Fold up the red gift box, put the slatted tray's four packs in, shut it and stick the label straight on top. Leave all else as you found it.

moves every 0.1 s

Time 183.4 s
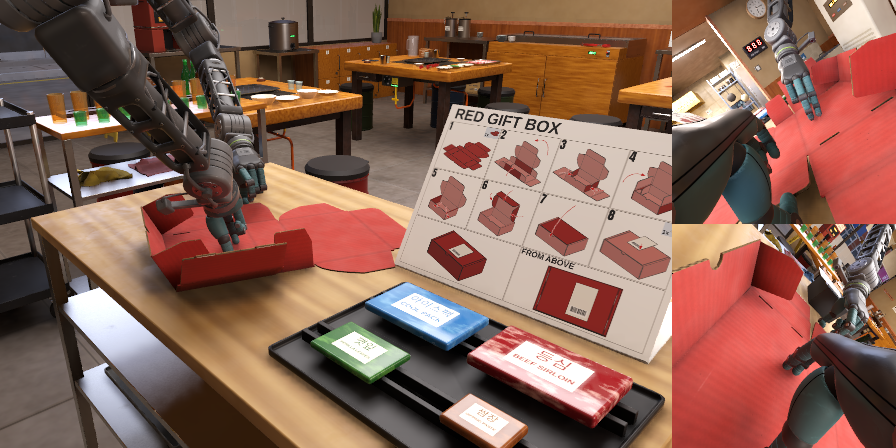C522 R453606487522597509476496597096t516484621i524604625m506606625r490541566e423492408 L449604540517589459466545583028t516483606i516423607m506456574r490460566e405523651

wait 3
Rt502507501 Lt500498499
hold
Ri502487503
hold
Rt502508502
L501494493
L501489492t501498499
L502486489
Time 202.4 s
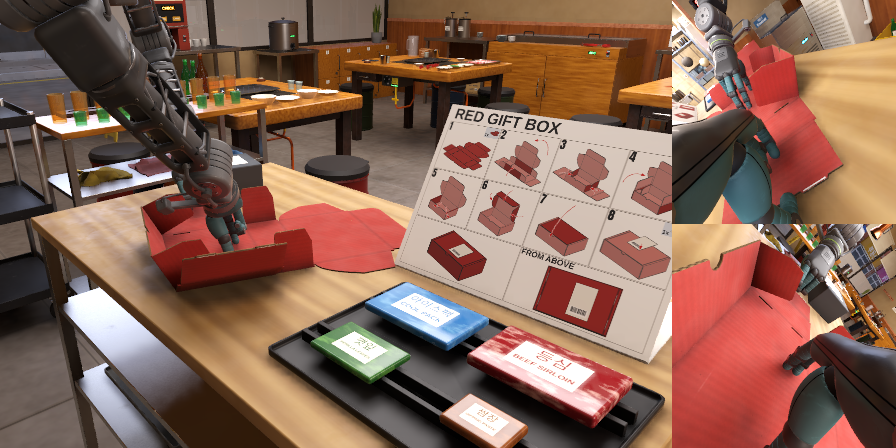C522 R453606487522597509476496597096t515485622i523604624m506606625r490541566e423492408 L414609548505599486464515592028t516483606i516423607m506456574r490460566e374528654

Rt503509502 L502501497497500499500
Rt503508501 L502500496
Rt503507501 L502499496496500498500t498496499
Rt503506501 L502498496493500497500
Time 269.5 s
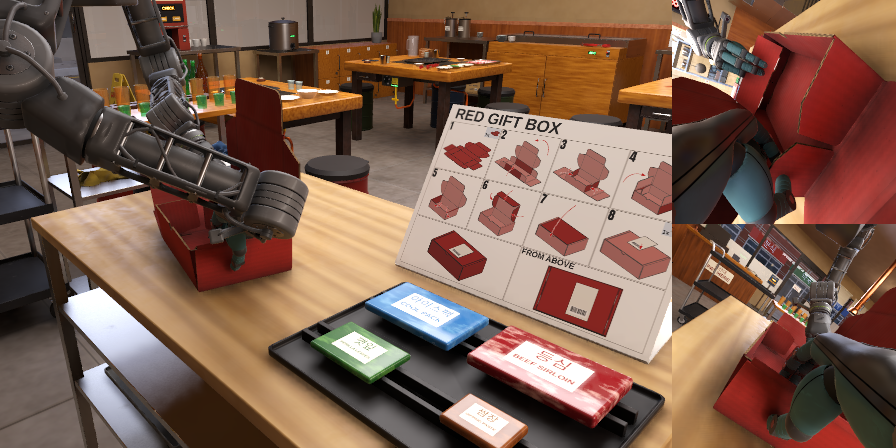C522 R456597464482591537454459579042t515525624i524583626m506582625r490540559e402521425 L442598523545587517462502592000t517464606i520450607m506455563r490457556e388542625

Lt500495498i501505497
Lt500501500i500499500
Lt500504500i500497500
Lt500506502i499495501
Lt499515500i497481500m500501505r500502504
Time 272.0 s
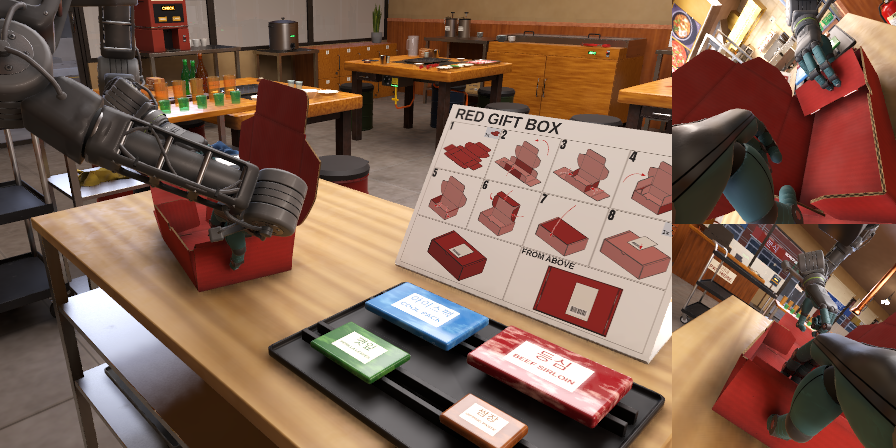C522 R456597465482592536453460579039t515525624i524580626m506579625r490542560e402520425 L432585516533594506415527546018t517476607i517431607m506457575r490460566e363544611

L496499498490485501500
L496499498490485500500
L496499498490484500500
L495499498490484501500e491498486
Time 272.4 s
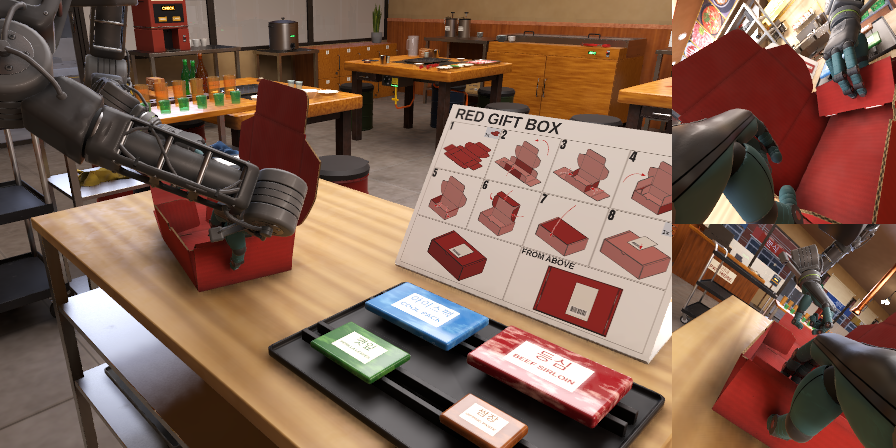C522 R456597465482592536453460579039t515525624i524580626m506579625r490542560e402520425 L431584514532595499407531521017t517476607i517431607m506457575r490460566e357543606

L495498498490484501500
L496499498490484501500
L496499498490484501500
L496499498491484501500
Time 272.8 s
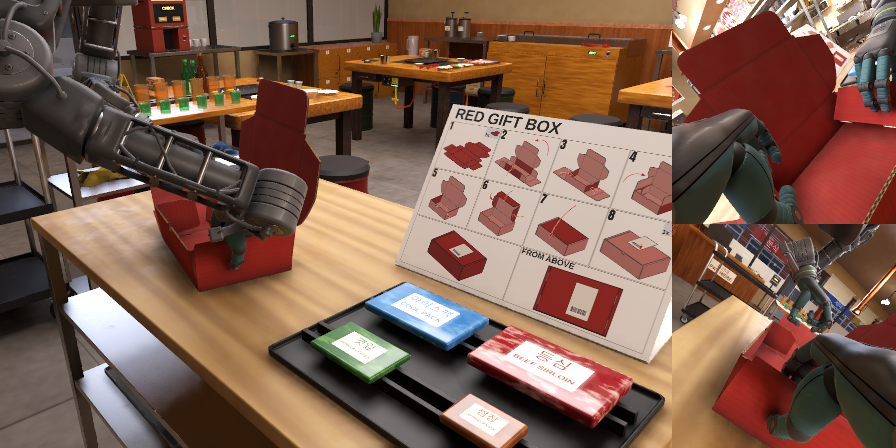C522 R456597465482592536453460579039t515525624i524580626m506579625r490543560e402520425 L429583512531595492405530493017t517476607i517431607m506457575r490460566e354542600

L496499499491484501500
L495499498490484501500
L495499498490484501500
L495499498490484501500
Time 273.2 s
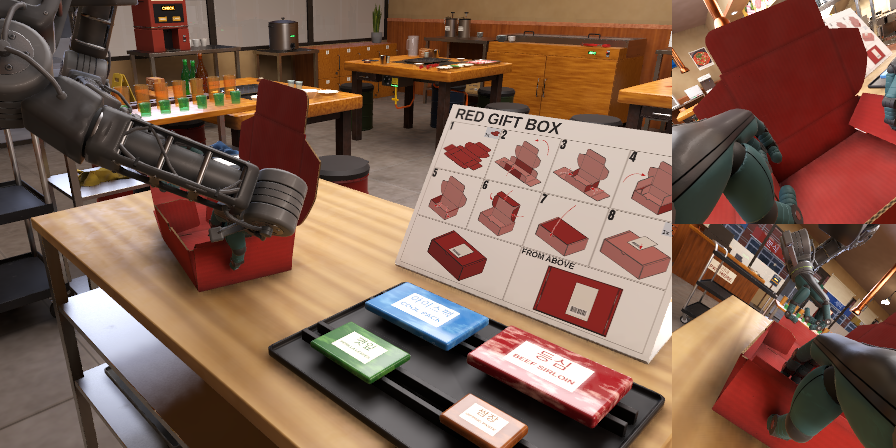C522 R456597465482592536453460579039t515525624i524580626m506579625r490543560e402520425 L428583511531594486409525467017t517476607i517431607m506457575r490460566e350540593

L496499498490485501500
L496499498490485501500
L495499498490484501500e497496486
L495499498491484501500e503499489
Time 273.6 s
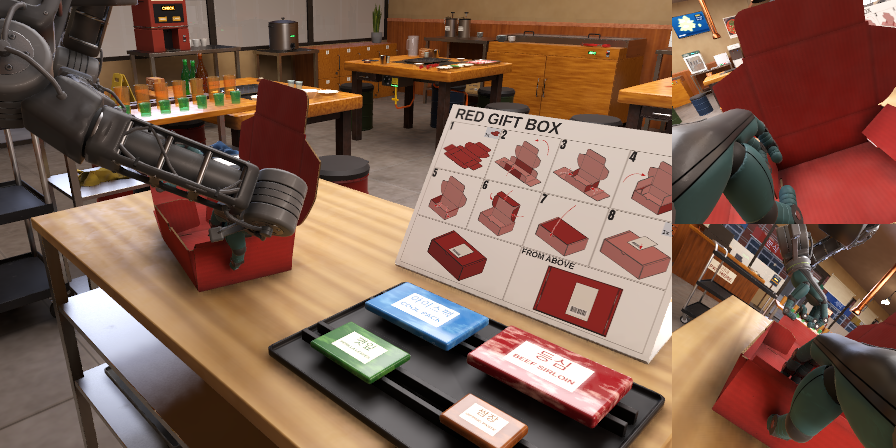C522 R456597465482592536453460579039t515525624i524580626m506579625r490543560e402520425 L426582509534592479419517444017t517476607i517431607m506457575r490460566e347538587

L496499499491485501500e507501492
L497500500495491501500e505501495
L498500501498496500500
L499500502
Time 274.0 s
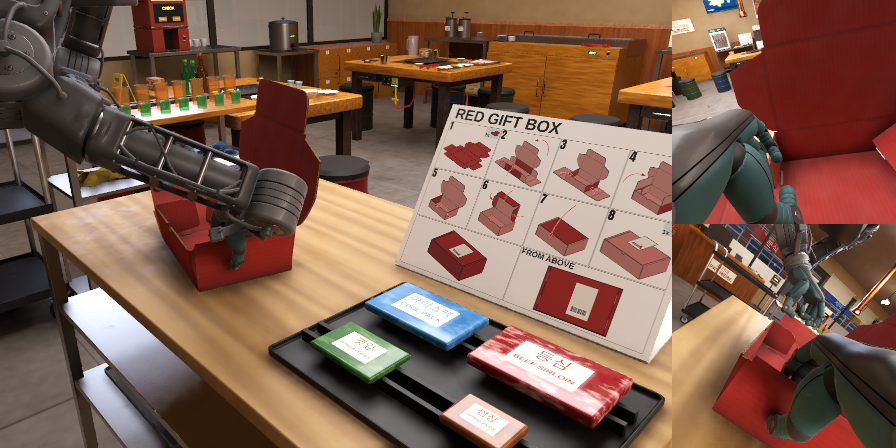C522 R456597465482592536453460579039t515525624i524580626m506579625r490543560e402520425 L425582508536590476428511431017t517476607i517431607m506457575r490460566e349539584

hold
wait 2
Lt500501501i499497501
Lt500511510i499485506m500495511r500500506
Lt500530514i500462507m498473534r498491528
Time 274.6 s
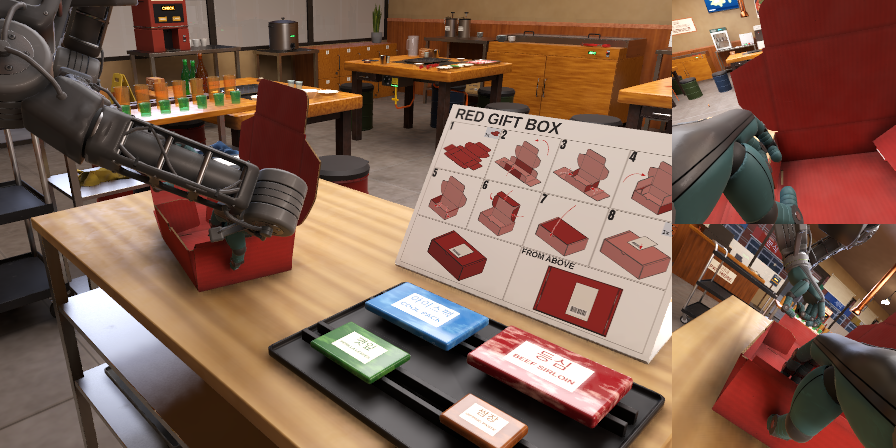C522 R456597465482592536453460579039t515525624i524580626m506579625r490543560e402520425 L425582508536590476428511431023t517479610i516426610m506456578r490460567e349539584

Lt499547505i502454502m498435537r496452548
Lt497547491i505459493m499423519r495419534
Lt497531486i504477492m500445500r499427510
Lt499513490i503489494r502455490
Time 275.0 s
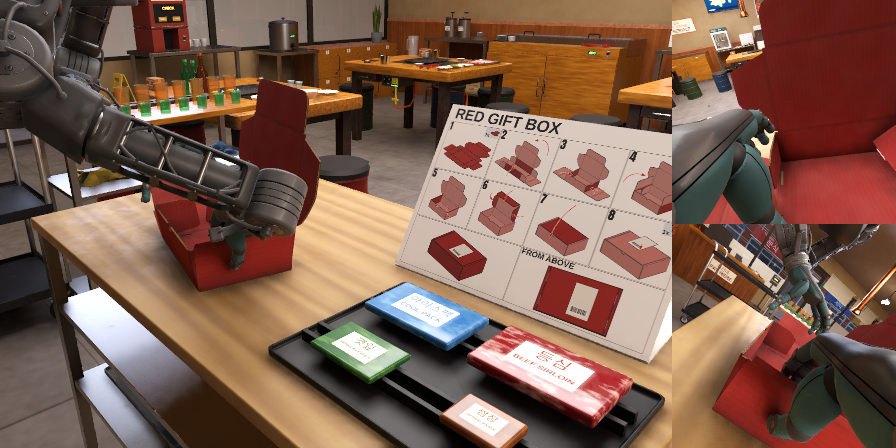C522 R456597465482592536453460579039t515525624i524580626m506579625r490543560e402520425 L425582508536590476428511431096t515532611i520374609m504380612r485388613e349539584

Lt500504496m500490496r502482491
Lt500501498i500499499
L500506503e506503503
L502516506e514506507
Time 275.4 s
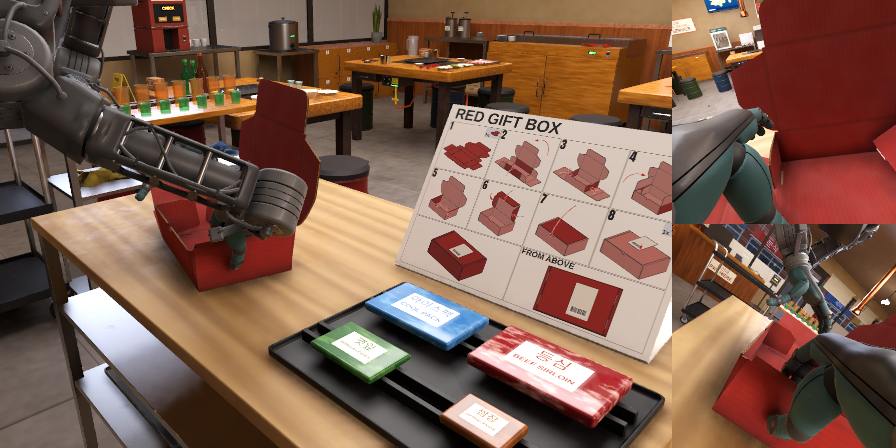C522 R456597465482592536453460579039t515525624i524580626m506579625r490543560e402520425 L425582508536590476428511431096t515536606i521370607m504370609r487370605e350539585

L504522509501499500500e516507508
L504522508
L502518505
L500514504e507503502
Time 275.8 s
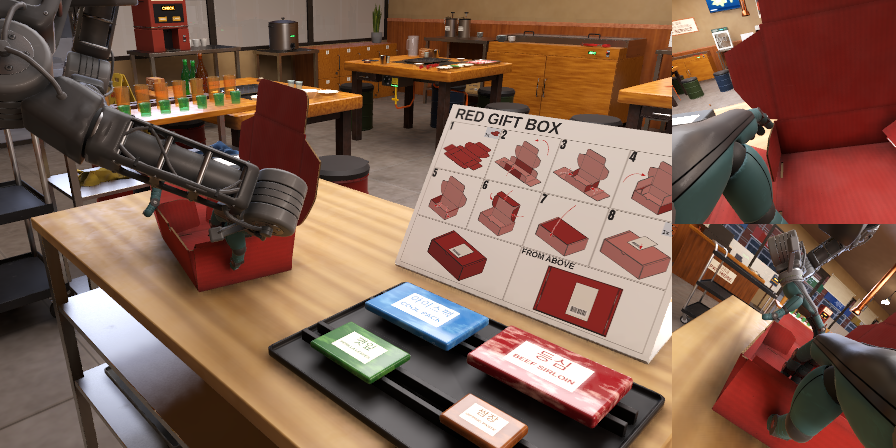C522 R456597465482592536453460579039t515525624i524580626m506579625r490543560e402520425 L427591510537590477429511431096t515536606i521370607m504370608r487370605e355541587

L499509503e508503503
L499506503
hold
hold
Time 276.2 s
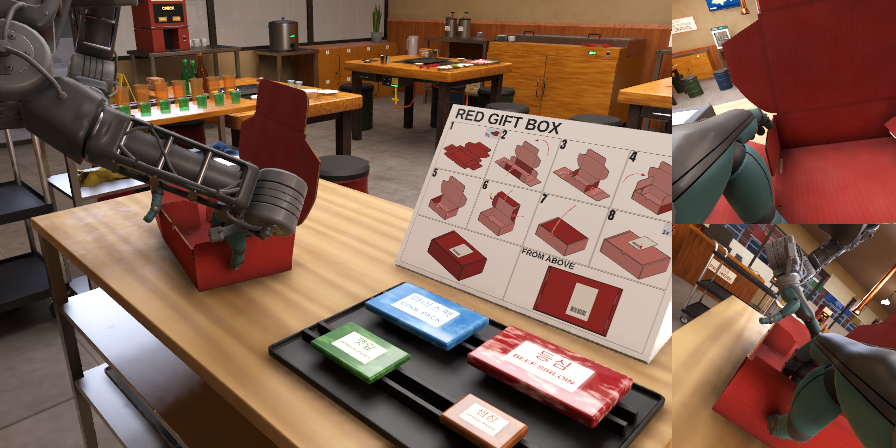C522 R456597465482592536453460579039t515525624i524580626m506579625r490543560e402520425 L427594510536590477429511431096t515537606i521370607m504370608r487370605e357542588

L500500502500499500500t500499501
hold
L499501502500500500500
hold
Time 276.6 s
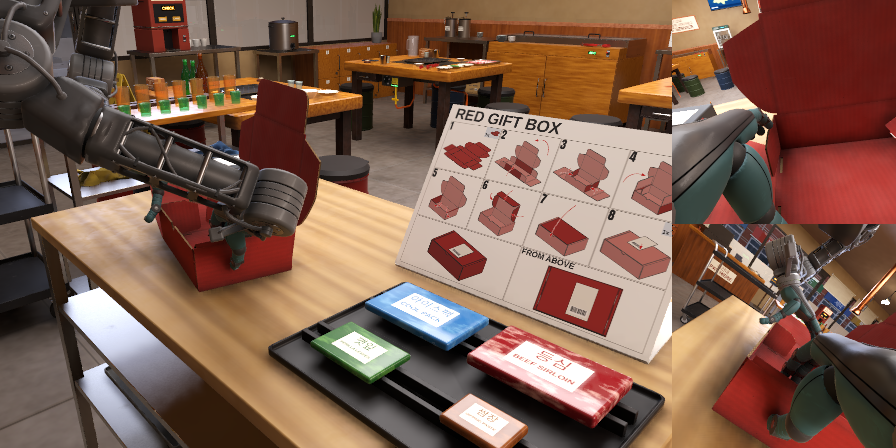C522 R456597465482592536453460579039t515525624i524580626m506579625r490543560e402520425 L427594510536590477429511430096t515536606i521370607m504370608r487370605e357542588

R496510503t500503499i500499500m500499500r500499502
R497508502t500501500i500501500m500499500r500500501 L499501501
R497507502t500498500i500502500m500502500 L499502501
R498506501t500496500i500505500m500505500r500500501
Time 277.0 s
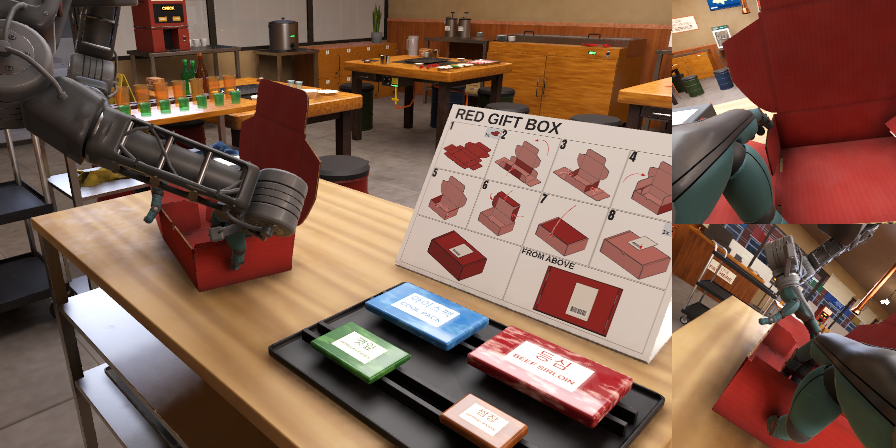C522 R456597465482592536454460579041t515524624i524581626m506580625r490543559e402520425 L426594510536590477429511430096t515536606i521370607m504370608r487370605e357542588

R498505500t500496500m500505500 L499502501
Rt500497500i500503500 L497503500e505501501
L496503499i500500501e508502502
Rm500501500r500499502 L496503499e508502502
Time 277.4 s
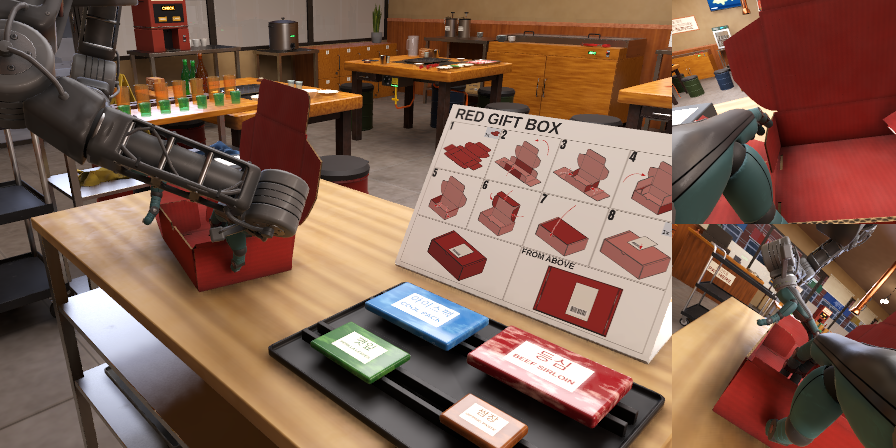C522 R456596465481591536454459579050t515520624i524586626m507585625r490544559e402520425 L426594510537590477429511430096t515536606i521369606m504370608r487370605e358542588

L496503499i500502502e507502501
L495504499i499504503e507502501
Le506502501
Rm500499500r500498502 L498502500i498505503
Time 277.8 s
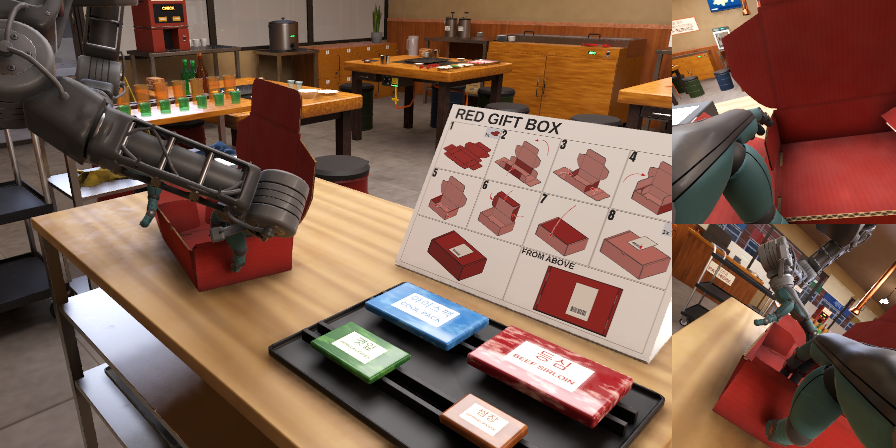C522 R456596465481591536454459579051t515520624i524586626m507585625r490544559e402520425 L424595509537590477429511430096t515536606i522368606m504370608r487370605e361543589

Rr500498503 Li498505503
Rr501498503 Li498505503
Li498505503
hold
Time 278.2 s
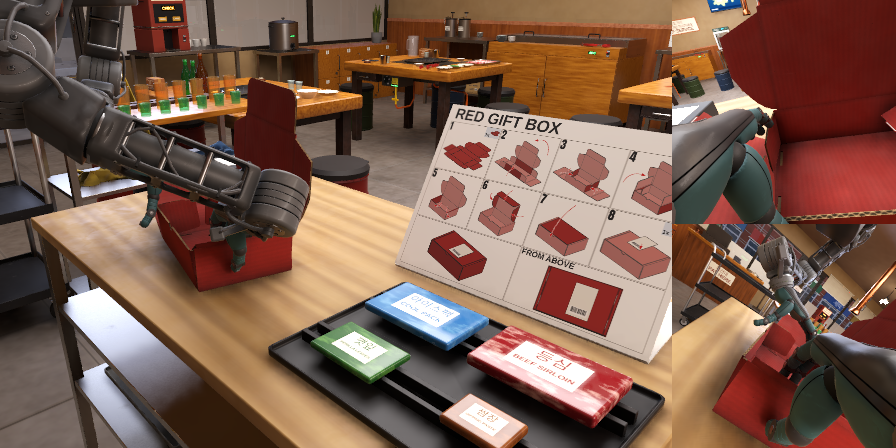C522 R456596465481591536454459579051t515520624i524586626m507585625r490543560e402520424 L424595509537590477429511430096t515536606i522370606m504370608r487370605e361543589

L498502500i498505503
L497503499
L496504499
L496504499i498504503
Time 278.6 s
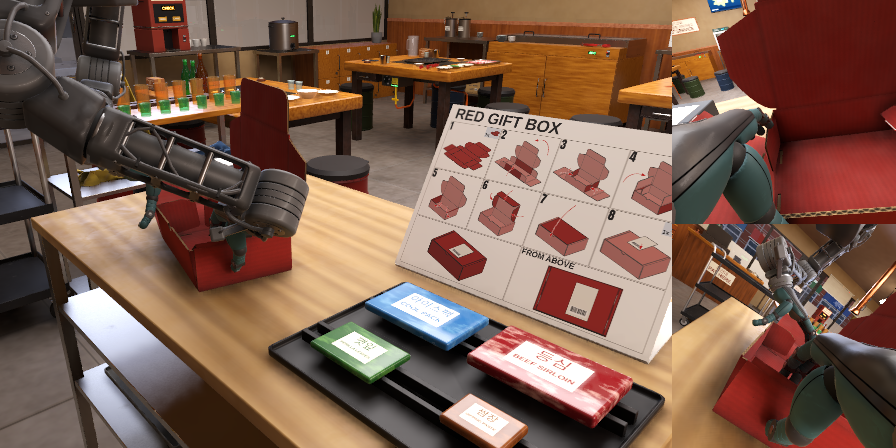C522 R456596465481591536454459579051t515520624i524586626m507585625r490543560e402520424 L424596508537590477429512430096t515536606i521370607m504370608r487370605e361543588

Rr499499502 L497504499
L498503500
hold
hold
Lt489492507
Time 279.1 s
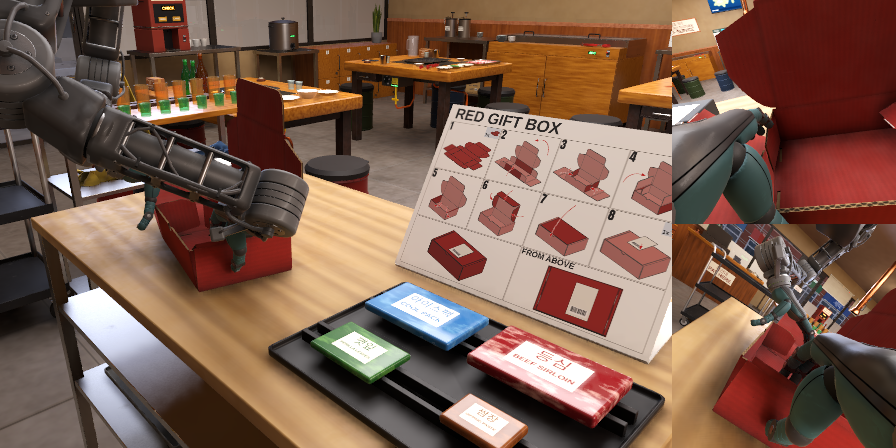C522 R456596465481591536454459579051t515520624i524586626m507585625r489542560e402520424 L423596508537590478429512430096t515536607i521370607m504370608r487370605e361543588

Rm500499500 Lt489491508
Rr501500503 Lt489492506
Lt489493503
hold
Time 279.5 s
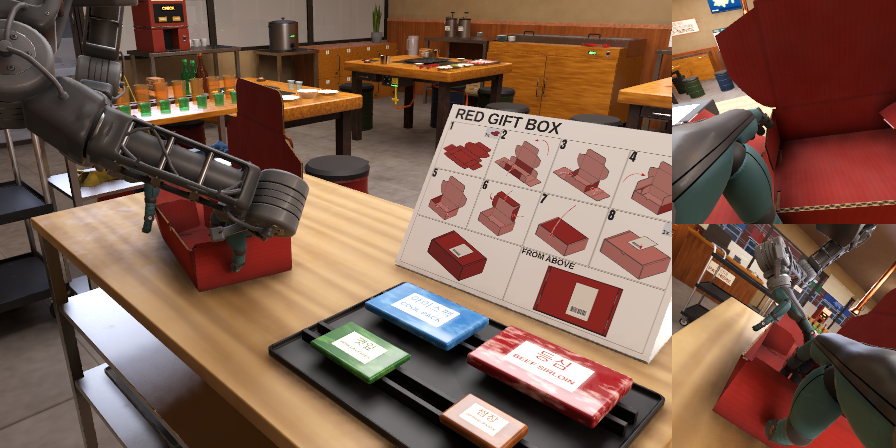C522 R456596465481591536454459579051t515520624i524586626m507585625r490543561e402520424 L423596508537590478429512430096t499522616i521370607m504370608r487370605e361543588

Rr500499502
hold
Rm500498500
hold
Rr500499501 Lt500502499
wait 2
Lt502485506
